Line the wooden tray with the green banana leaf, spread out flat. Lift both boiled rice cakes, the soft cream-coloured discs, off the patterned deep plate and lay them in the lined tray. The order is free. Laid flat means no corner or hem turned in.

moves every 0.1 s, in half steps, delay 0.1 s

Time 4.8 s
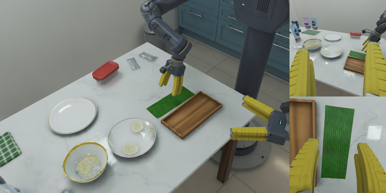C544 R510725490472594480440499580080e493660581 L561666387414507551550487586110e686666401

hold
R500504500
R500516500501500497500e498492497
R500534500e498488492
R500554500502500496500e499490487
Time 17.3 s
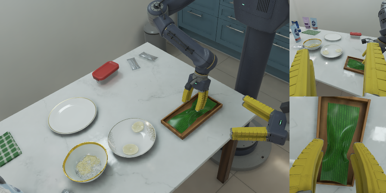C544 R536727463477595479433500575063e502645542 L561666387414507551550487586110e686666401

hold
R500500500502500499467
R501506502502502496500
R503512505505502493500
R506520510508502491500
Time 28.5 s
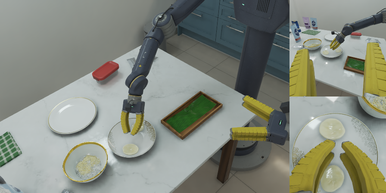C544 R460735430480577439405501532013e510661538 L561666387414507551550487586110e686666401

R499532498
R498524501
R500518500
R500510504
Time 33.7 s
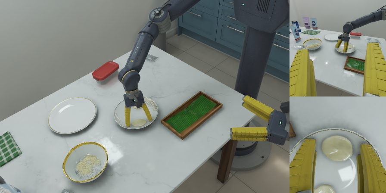C544 R469742453509593464403500476090e504655543 L561666387414507551550487586110e686666401

hold
R498500501500500500469
hold
hold
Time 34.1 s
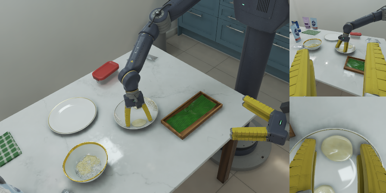C544 R469743454509593464403500476090e504655544 L561666387414507551550487586110e686666401

hold
hold
hold
hold
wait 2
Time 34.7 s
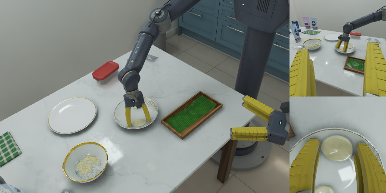C544 R469743454509593464403500476072e504655544 L561666387414507551550487586110e686666401

hold
hold
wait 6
R498502508506500503500
R497504518515500505500
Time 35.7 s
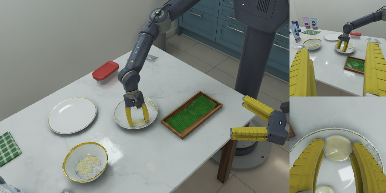C544 R469743454509593464403500476060e504655544 L561666387414507551550487586110e686666401

R494506526525500507500
R493506527529500506500
R493506527532500507500
R492506530532500507500
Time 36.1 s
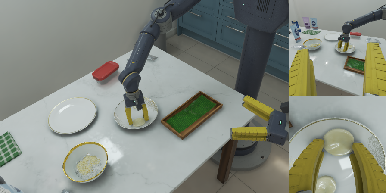C544 R468744459505598480403500476060e506653539 L561666387414507551550487586110e686666401

R493502527525500507500
hold
R499500505
hold
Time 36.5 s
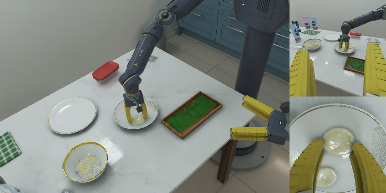C544 R466744463502600493403500476060e510652533 L561666388414507551550487586110e686666401

R500500500
R496500514505500501500
R493504532511500503500
R493508532511500503500
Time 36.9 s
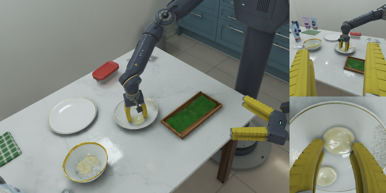C544 R466744465501600496403500476060e510652533 L561666387414507551550487586110e686666401

R497510518507500500500
R500508504
hold
hold
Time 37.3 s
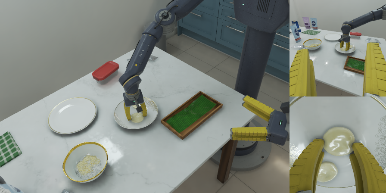C544 R465745468500600500403500476059e510652533 L561666387414507551550487586110e686666401

R503504501500500500490
R503504501500500500490
R501504502500500500490
hold
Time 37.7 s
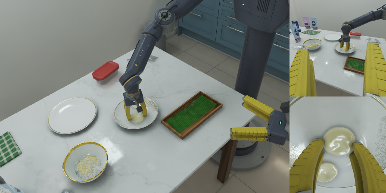C544 R465745468500600500403500476059e510652534 L561666388414507551550487586110e686666401

R500504500500500500490
hold
R502504499502500499496
hold
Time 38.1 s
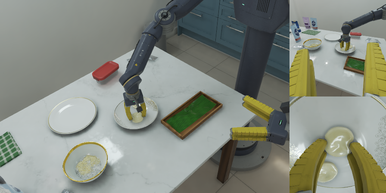C544 R465745468500600500403500476047e509652534 L561666387414507551550487586110e686666401

hold
R501504502500500500490
R501504502500500500490
R503504501500500500490
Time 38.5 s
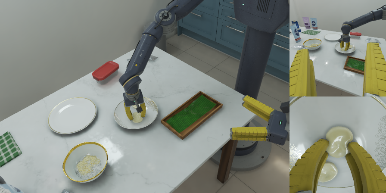C544 R465745468500600500403500476038e510652533 L561666387414507551550487586110e686666401

hold
hold
R500502500499500498490
R500502500499500498490
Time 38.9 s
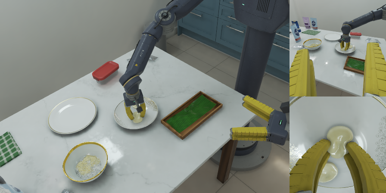C544 R465746468500600500403500476030e510652533 L561666387414507551550487586110e686666401

R500504500500500500490
hold
hold
R502500499500500500493
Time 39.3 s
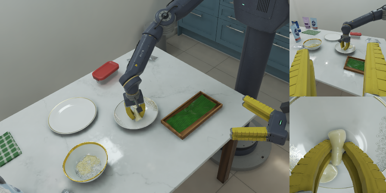C544 R465746468500600500403500476018e510652533 L561666387414507551550487586110e686666401

hold
R500500500
hold
R500502500
hold
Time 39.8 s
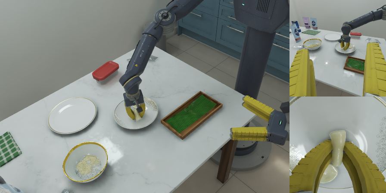C544 R465746468500600500403500476013e510652533 L561666387414507551550487586110e686666401

hold
R500496500
R500488500
R500472500
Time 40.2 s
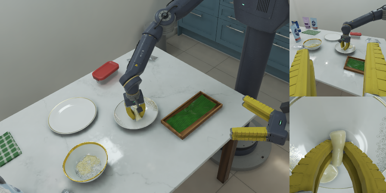C544 R466746468500600500403500476013e510652534 L561666387414507551550487586110e686666401

R503458501497500499500
R507446500492500498500
R516436500484500496500
R525432499477500492500
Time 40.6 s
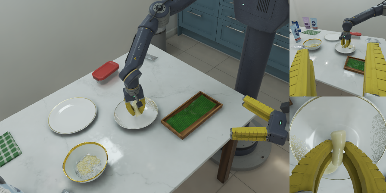C544 R467737468500600496403499476013e504645539 L561666387414507551550487586110e686666401

R531432501471500489500
R529444502472500491500
R520458502480500493500
R512478500488500495500
